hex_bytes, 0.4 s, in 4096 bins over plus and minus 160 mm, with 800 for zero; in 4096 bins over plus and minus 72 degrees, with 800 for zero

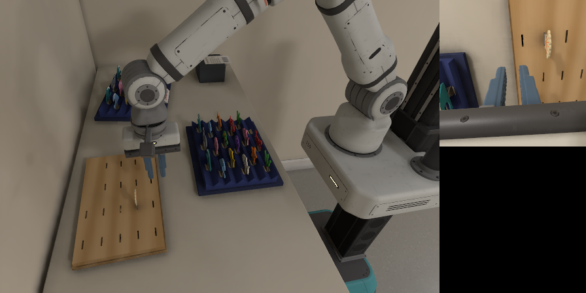R -118 478 455, 1 100 1, -97 2 -23, 16. Base. Camera 590, 4 65 76, 100 -6 0

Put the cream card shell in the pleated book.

8FBA5F8297F47FA7FFDA4800800800
